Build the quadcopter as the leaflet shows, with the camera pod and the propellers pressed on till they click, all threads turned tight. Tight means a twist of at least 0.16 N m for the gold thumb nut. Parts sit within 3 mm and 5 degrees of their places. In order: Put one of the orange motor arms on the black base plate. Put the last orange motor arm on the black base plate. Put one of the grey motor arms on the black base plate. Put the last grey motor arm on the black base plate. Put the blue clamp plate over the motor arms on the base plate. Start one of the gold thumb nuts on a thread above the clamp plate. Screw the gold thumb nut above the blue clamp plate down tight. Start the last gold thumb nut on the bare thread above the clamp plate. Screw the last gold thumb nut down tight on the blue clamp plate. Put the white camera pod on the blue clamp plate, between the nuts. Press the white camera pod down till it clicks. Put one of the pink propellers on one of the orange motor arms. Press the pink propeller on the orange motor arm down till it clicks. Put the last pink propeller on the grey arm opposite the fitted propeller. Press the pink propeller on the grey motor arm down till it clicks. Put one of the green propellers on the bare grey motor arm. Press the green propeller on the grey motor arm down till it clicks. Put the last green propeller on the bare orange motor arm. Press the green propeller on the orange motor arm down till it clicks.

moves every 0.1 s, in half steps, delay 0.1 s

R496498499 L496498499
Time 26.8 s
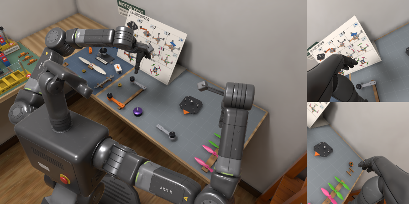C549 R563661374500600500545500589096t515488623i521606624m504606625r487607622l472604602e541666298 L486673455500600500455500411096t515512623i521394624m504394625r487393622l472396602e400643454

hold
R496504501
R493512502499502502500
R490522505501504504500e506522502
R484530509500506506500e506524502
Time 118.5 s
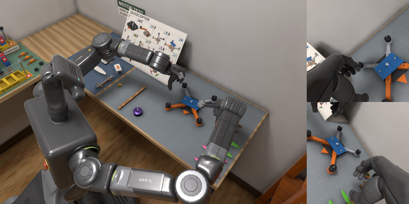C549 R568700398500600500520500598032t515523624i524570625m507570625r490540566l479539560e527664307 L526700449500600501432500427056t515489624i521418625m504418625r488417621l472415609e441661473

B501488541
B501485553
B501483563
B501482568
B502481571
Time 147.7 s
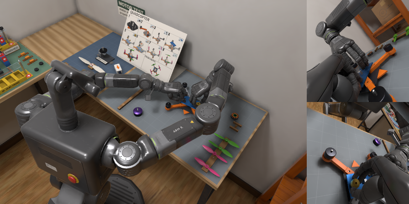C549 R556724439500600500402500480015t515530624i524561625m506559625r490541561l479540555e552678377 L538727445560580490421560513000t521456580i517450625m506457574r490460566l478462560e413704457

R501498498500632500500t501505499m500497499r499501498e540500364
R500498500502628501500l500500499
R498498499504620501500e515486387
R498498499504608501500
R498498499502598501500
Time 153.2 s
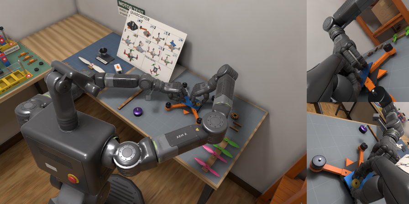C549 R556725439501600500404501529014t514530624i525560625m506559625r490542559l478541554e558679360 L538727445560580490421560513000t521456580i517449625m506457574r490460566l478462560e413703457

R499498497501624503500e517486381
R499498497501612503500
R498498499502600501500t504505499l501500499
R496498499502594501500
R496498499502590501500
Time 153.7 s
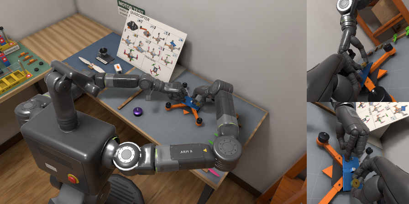C549 R557725439500600499463501593014t514531624i525560625m506559625r490542559l478541554e560676341 L538727445560580490421560513000t521456580i517449625m506457574r490460566l478462560e413703457

R496498499502588501500e499484485
R496498501500588500500
R496498501500592500500
R496498501500596500500e499474540
R496498501500604500500
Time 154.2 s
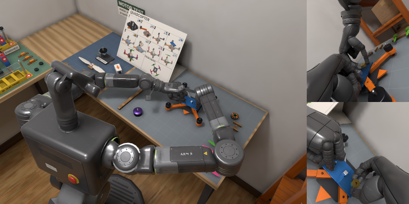C549 R557725438499600500538500592014t514530624i525560625m506559625r490542559l479541553e560673338 L538727445560580490421560513000t521456580i517449625m506457574r490460566l478462560e413703457

R495498503500616500500
R495498503499624497500e483472608
R497498503499628497500
R497498503499630497500e466484619
R497498503498632499500m500496498e458480612
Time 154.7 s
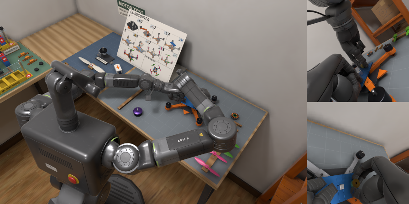C549 R557725438499600500598501519014t514530624i525560625m506559625r490542559l479541553e557667358 L538727445560580490421560513000t521456580i517449625m506457574r490460566l478462560e413704458

R497498503498602499500t502503500i499498500m500498500e461476586
R497498503499556497500t500501500i500501500m500501500
Rt500499500i500501500m500501500
R497498501500502500500t500498500i500502500m500501500
R499498502500466500500t501497500i500502500m500502500
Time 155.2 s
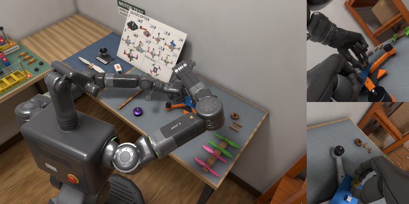C549 R556725438500600500588500452017t514530625i525562626m506561625r490542559l479541553e550664375 L538727445560580490421560513000t521456580i517449625m506457574r490460566l478462560e413703457

R499498502500418500500t501496500i500503500m500503500
R500500500500384500500t500498500i500503500m500503499e534500406
R499500497500372500500 Li500501499
R499498497500372500500
R498498499500374500500i500502500m500502500r500500501l500500501e523528387
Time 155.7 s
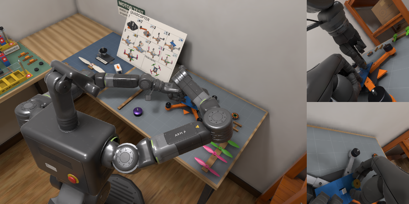C549 R556725439500600500598500519024t514526625i525566626m506565625r490542559l479541553e556664359 L538727445560580490421560513000t521456580i517449625m506457574r490460566l478462560e413703457

R500498500502382501500
R500500500502394501500r500498503l500498503
R502500501502404501500t501500500i499500500r500499505
R499498502502410501500l501499503 Li500501499
R500498500500414500500m500501500r500500502e503510486
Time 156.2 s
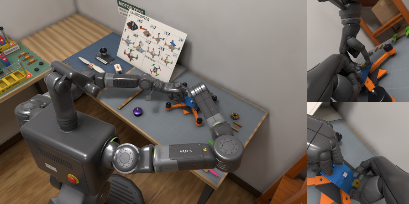C549 R556725438500600500532500595026t515526625i524567626m506567625r490540563l478539556e560672337 L538727445560580490421560513000t521456580i517449625m506457574r490460566l478462560e413703457

R502498501500414500500r500500502l500500502
R502500501500414500500
R499500502502410501500l500500502e504536533
R499498502502406501500e504550552
R500500500500396500500 Li500501499
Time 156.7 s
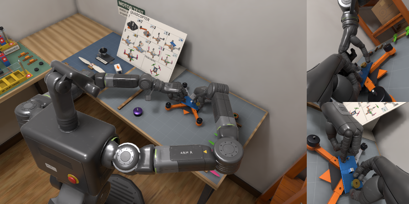C549 R556724438500600500466500594027t515526625i524567626m506567625r490541566l478539559e560675340 L538727445560580490421560513000t521456580i517449625m506457574r490460566l478462560e413703457

R500500500501380498500t500502500i500498500m500499500 Li500501499
R497500501501372498500t500506500i500494500m500496500 Li500501499
R497500503500370500500
R496500501498390499500t500505500i500494500m500496501
R498500499498414499500t499500500i500498500m500496501
